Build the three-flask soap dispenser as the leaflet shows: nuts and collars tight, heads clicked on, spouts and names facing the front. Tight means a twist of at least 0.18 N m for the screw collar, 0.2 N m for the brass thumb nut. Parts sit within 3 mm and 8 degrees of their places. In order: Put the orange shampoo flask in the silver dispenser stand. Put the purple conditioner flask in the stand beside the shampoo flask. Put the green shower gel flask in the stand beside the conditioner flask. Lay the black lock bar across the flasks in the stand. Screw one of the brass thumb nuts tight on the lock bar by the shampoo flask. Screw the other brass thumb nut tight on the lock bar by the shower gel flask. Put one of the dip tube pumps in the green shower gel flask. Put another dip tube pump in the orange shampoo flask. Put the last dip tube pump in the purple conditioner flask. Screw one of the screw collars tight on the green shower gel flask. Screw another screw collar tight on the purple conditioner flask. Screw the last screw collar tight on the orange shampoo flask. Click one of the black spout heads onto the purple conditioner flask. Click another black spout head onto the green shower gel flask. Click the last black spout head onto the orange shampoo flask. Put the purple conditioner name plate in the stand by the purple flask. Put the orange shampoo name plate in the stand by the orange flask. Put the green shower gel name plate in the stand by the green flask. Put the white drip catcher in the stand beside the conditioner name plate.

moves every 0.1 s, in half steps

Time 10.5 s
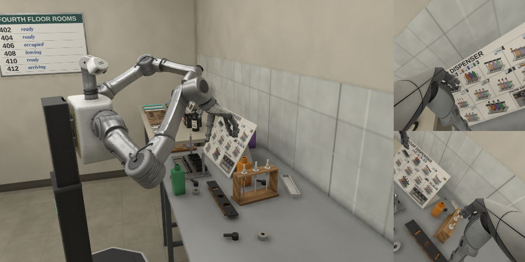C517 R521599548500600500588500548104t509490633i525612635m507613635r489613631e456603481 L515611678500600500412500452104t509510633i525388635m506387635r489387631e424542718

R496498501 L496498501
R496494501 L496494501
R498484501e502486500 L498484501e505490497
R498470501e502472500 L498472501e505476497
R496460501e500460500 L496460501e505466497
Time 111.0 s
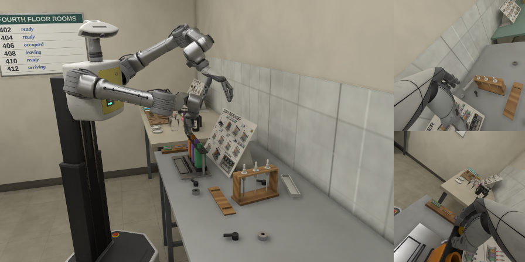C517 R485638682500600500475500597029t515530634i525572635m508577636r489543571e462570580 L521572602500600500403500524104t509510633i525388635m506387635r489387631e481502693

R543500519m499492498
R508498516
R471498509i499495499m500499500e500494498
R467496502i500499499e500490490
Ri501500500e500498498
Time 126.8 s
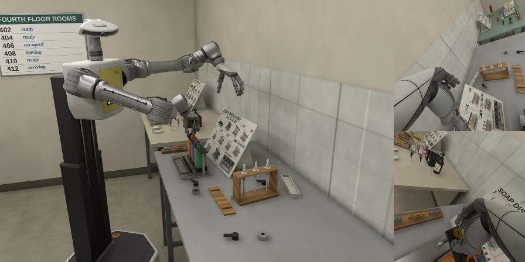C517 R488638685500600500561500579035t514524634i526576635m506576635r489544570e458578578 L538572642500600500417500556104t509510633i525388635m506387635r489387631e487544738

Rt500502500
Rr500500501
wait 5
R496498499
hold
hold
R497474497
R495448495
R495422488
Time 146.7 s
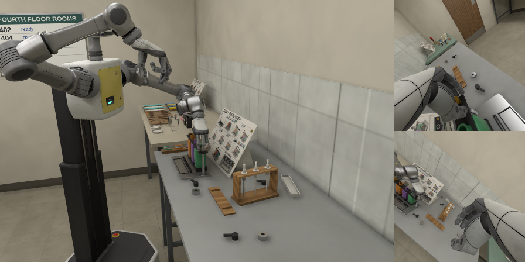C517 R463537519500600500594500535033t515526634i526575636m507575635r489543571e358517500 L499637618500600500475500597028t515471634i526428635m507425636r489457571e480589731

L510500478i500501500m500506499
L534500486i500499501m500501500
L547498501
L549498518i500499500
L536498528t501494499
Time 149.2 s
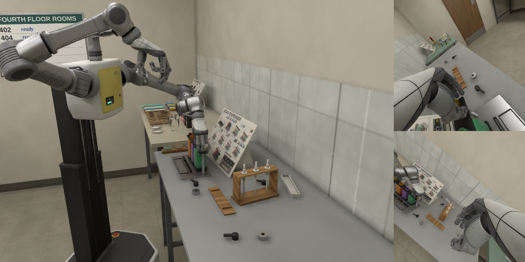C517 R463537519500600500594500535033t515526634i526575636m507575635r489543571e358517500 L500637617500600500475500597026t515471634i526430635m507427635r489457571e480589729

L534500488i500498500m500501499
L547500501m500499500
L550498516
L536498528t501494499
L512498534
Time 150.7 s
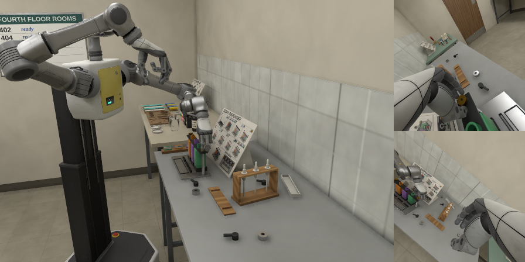C517 R464537519500600500594500535033t515526634i526575636m507575635r489543571e359517500 L505637618500600500476500597026t515471634i526428635m507429635r489457571e481587730

hold
L506500508m500499500
L524502520500500498500
L519500523
L485500517
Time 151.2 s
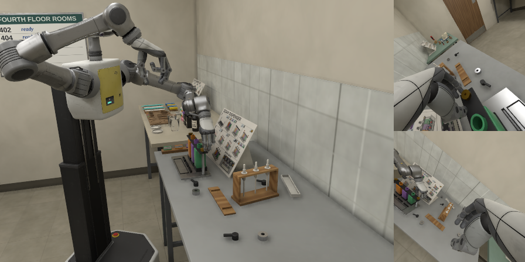C517 R464538519500600500594500535033t515526634i526575636m507575635r489543571e359517500 L508637621500600500475500597029t515471634i526423636m507428635r489457571e481586731

L454500503
L445500489i500508499
L456500479i499510499m500501500
L476500471i500504499m501506499
L508498477i500499500m500504499
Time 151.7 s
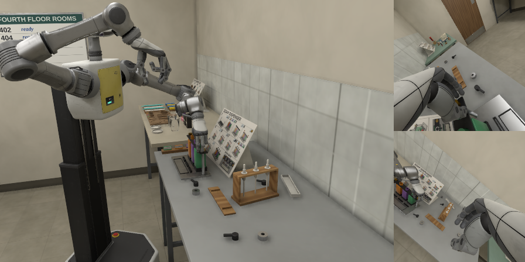C517 R463537519500600500594500535033t515526634i526575636m507575635r489543571e359517500 L500638616501600500475500597026t515471634i525430635m507427635r489457571e480589729

L536498486m500501500
L549498504
L551496519
L537498526t501493499
L511498532
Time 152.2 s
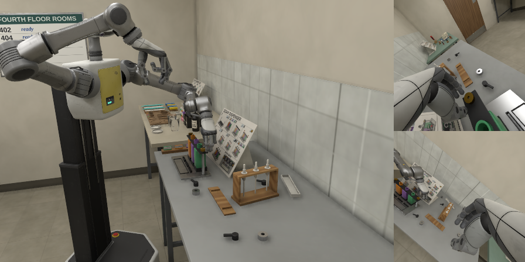C517 R464538519500600500594500535033t515526634i526575636m507575635r489543571e359517500 L510638619500600500476500597027t515471634i526428635m507428635r489457571e482586728

L483498529t500499500
L460496519
L450498504
L445502489i500507499
L458502477i500510498
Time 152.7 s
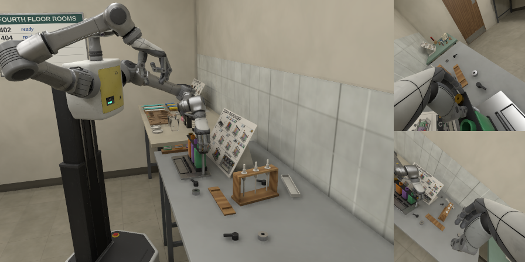C517 R464538519500600500594500535033t515526634i526575636m507575635r489543571e358517500 L501637619501600500475500597030t515471634i526427636m506422637r489457571e480588732

L478500472i500504499
L508498477i500501500m500504499
L534498488i500498501m500501500
L547498503
L551498517m500499500
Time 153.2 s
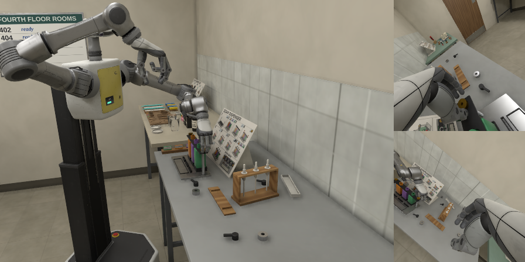C517 R463537519500600500594500535033t515526634i526575636m507575635r489543571e359517500 L506638616500600500475500597032t514476635i526427636m507428635r489457571e481588727

L537498526e507478514
L513498532e500484525
L485498529
L460496521
L448498504
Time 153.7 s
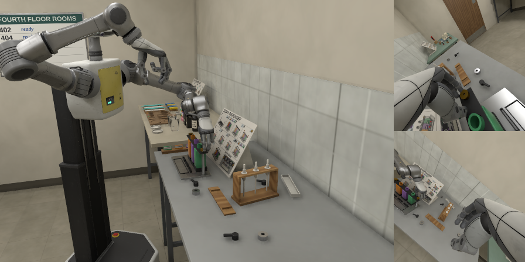C517 R464537519500600500594500535033t515526634i526575636m507575635r489543571e358517500 L506637621501600500475501597032t515471634i526419637m507427635r489457571e481586732

L446500487i500507498
L458502477i499510498
L478500472i500504499m501507498
L510498478i500500501
L536498488i500498501m500501500
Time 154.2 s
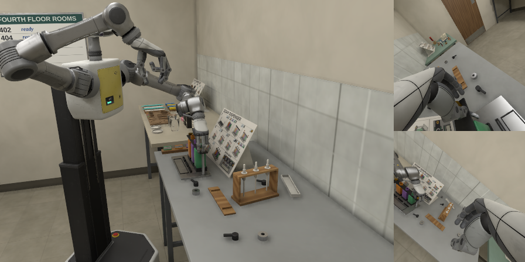C517 R463537519500600500594500535033t515526634i526575636m507575635r489543571e359517500 L501637615500600500476500597027t515471634i526428636m507428635r489457571e481589727

L547498503
L551496517
L537498526
L513500532
L483498529
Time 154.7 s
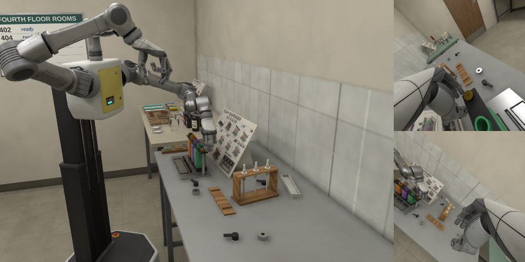C517 R464538519500600500594500535033t515526634i526575636m507575635r489543571e359517500 L510638620500600500476500597027t515471634i526427636m507428635r489457571e482585730

L460496519
L450498504
L446500487i500507498
L458500477i500510498
L478500472i500504499
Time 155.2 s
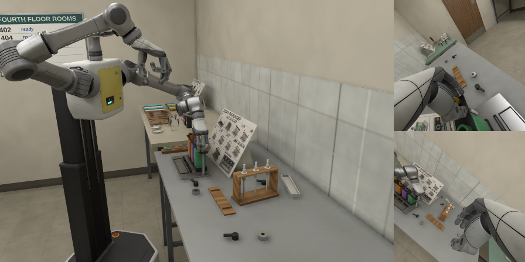C517 R463537519500600500594500535033t515526634i526575636m507575635r489543571e358517500 L500637618501600500475500597027t515471634i526428635m507426636r489457571e480589730

L510498478i500501500m500504499
L534498488i500499500m500501499
L547500503
L551498517i500499500m500499500
L539498526
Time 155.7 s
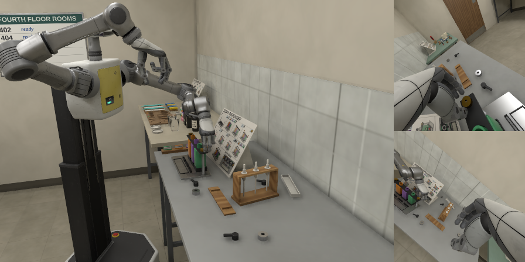C517 R463537519500600500594500535033t515526634i526575636m507575635r489543571e359517500 L508638617500600500475500597029t515474635i526428635m507428635r489457571e482587727

L513498532
L483498529
L460496519
L450498504
L445500489i500507499
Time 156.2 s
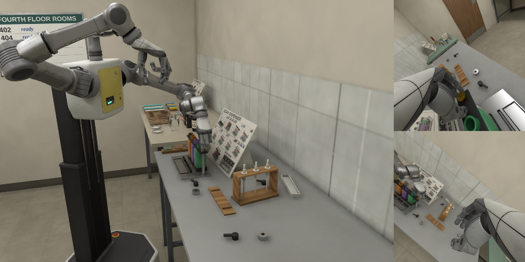C517 R464537519500600500594500535033t515526634i526575636m507575635r489543571e358517500 L504637621501600500475501597032t515471634i526422636m506423636r489457571e480587732

L467500484i500509499
L507500487m501507499
L530498495i500501500m500506499
Li500499500m500504499
L504500501m500500499
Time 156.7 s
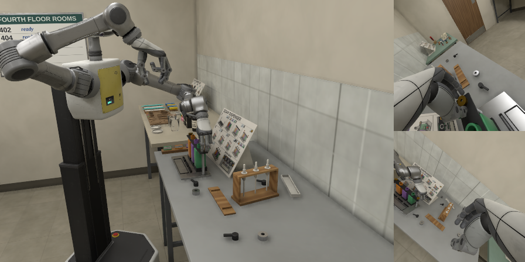C517 R464537519500600500594500535033t515526634i526575636m507575635r489543571e359517500 L505637618500600500476500597026t515471634i526428635m507429635r489457571e481588729

Lm500499500
hold
Lm500499501
hold
hold
hold
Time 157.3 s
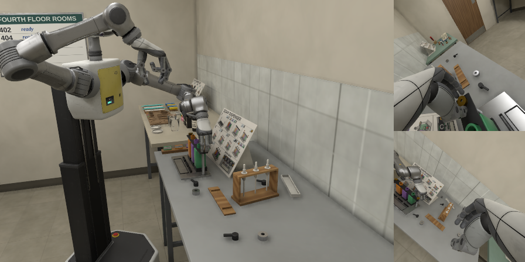C517 R463537519500600500594500535033t515526634i526575636m507575635r489543571e359517500 L505638618500600500476500597027t515471634i526428635m507427636r489457571e481588729

L515500514
L527500525e505480514
L502498525e502486517
L468498515e495504513
L448498495500502502500e494514499
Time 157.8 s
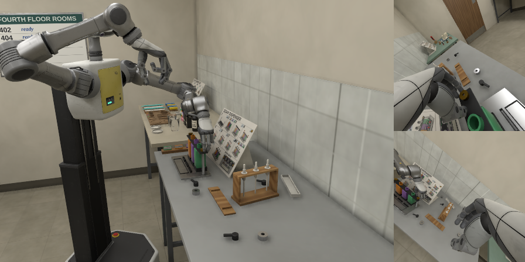C517 R464538519500600500594500535033t515526634i526575636m507575635r489543571e359517500 L506638621501600500475500597031t515471634i526420636m507427636r489457571e480586732

L449498483i499509499e496518483
L465500475i499507499e501514471
L492500473i500501500m500506498
L523498481i500499500m500502499
L543498494
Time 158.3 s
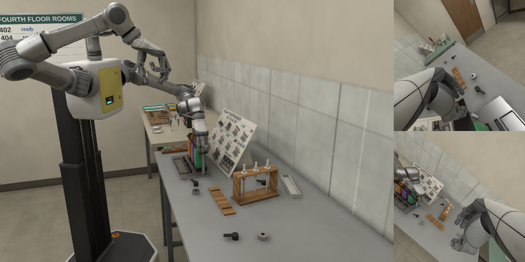C517 R463537519500600500594500535033t515526634i526575636m507575635r489543571e359516500 L500638615500600500476500597026t515471634i525429635m507428635r489457571e481588727

L549498512m500499500
L548496522
L526498529t501493499
L498498533t500498500
L471498526
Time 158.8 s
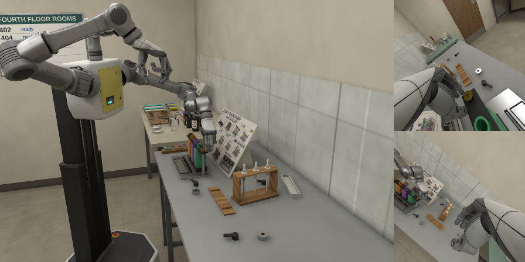C517 R464538519500600500594500535033t515526634i526575636m507575635r489543571e359516500 L509638620499600500476500597027t515470634i525428635m507427635r489457571e481585730

L453498513t500501500
L444500494500500500500
L449500481i500509499
L467500473i500507499m501506499
L494498474i500501500m500507499
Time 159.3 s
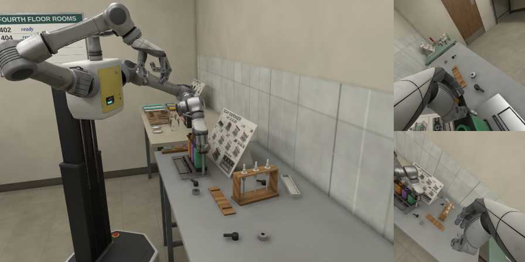C517 R463537519500600500594500535033t515526634i526575636m507575635r489543571e358516500 L500638618500600499476500597029t515471634i525428635m507425636r489457571e480589730

L523498483m500502500
L543500494
L549500510i500499500m500499500
L548496522
L526498529t501493499
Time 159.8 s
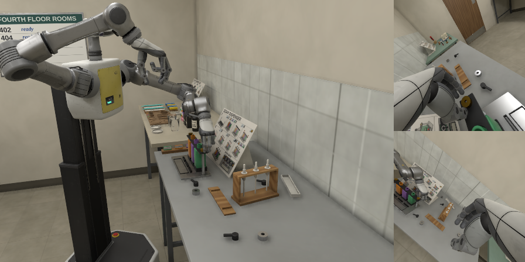C517 R464537519500600500594500535033t515526634i526575636m507575635r489543571e359517500 L509638617500600500476500597029t515473634i526428635m507428635r489457571e482586727

L498498533t500497500
L469498525t500499500
L453496513t500501500
L444500492
L447500481i501510499
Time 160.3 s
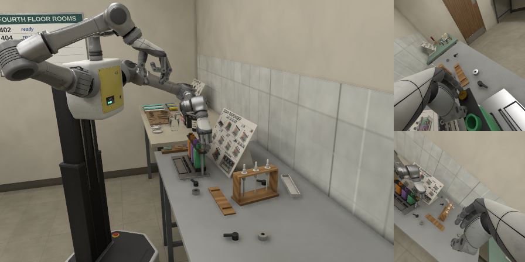C517 R464537519500600500594500535033t515526634i526575636m507575635r489543571e358516500 L503638620500600499475501597032t515471634i526420636m506426636r489457571e480588732

L465498473i500511498
L488500472i500508498
L521500482i500501500m501503499e515486473
L542498496i500497501m500501500
L551498511
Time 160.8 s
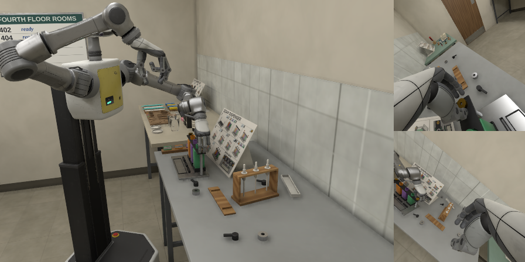C517 R463537519500600500594500535033t515526634i526575636m507575635r489543571e359517500 L503638615500600500476500597031t514475635i526429635m507428635r489457571e481587727

L546498522t501495500
L523498530
L496496532t500499500
L471498526
L453498513
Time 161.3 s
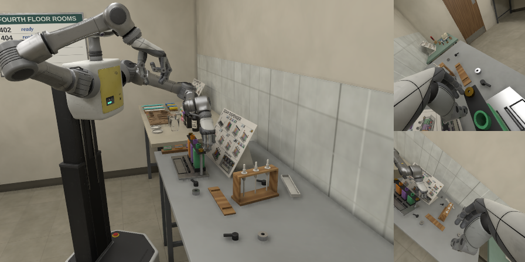C517 R463537519500600500594500535033t515526634i526575636m507575635r489543571e359517500 L509638621500600500476500597027t515471634i526428636m507428635r489457571e481586732

L448498493
L448502477i501505499
L464500471i501507499
L486498472i501508498
L518498484i501507498
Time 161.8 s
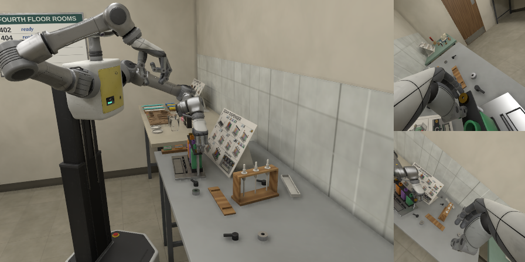C517 R464538519500600500594500535033t515526634i526575636m507575635r489543571e358517500 L500638617500600500476500597028t515471634i526426636m507428635r489457571e480589728

L542498496i500502499
L551500511i500498501
L546498522
L523498530
L496496532
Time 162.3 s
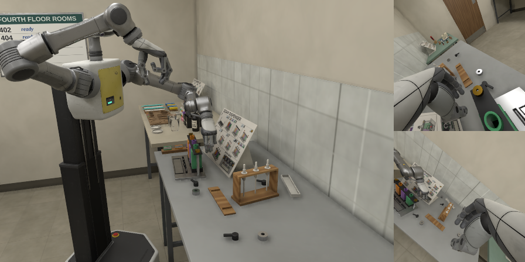C517 R464538519500600500594500535033t515526634i526575636m507575635r489543571e359517500 L510638619500600500476500597027t515471634i526428636m507428635r489457571e482585729

L469498525
L453498513
L448500493
L460500480
L489500479
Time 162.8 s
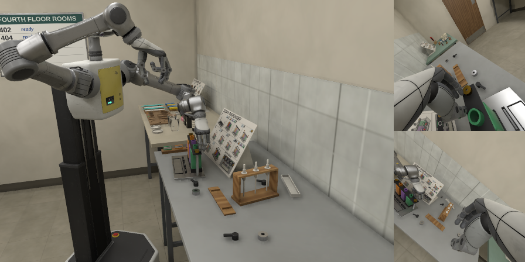C517 R464537520500600500594500535033t515526634i526575636m507575635r489543571e359517500 L501638620500600500475500597026t515471634i524430635m507428635r489457571e480588732

L518500486i502497500
L520498495
Li500499500
L501498504
L501498504
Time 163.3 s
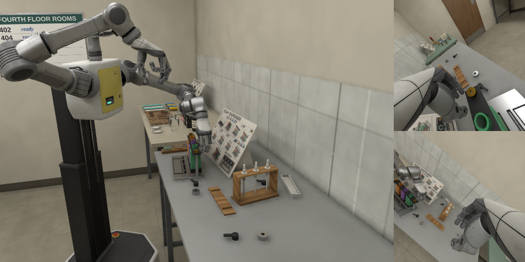C517 R463537519500600500594500535033t515526634i526575636m507575635r489543571e359517500 L504638618500600500476500597027t515471634i526427635m507428635r489457571e481587729

hold
hold
L468500488t501497500i500503500m500504500
L442500477t501495500i500505500m500505500
L452500484i500505500m500505500
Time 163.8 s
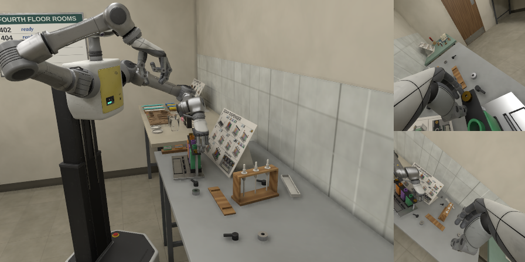C517 R463537519500600500594500535033t515526634i526575636m507575635r489543571e359517500 L499638615500600500476500597022t515468634i526429636m507431636r489457571e480590727

Lt501496500i500501500m500505500
L496498501500500500500t500501500i500499500m500505500
L498498501500502500500t501493498i500504499m500503499
L498498501500514500500t502479493i499511497m500509495r500500498
L498498501500528500500t503471489i498515495m499512493r500500497
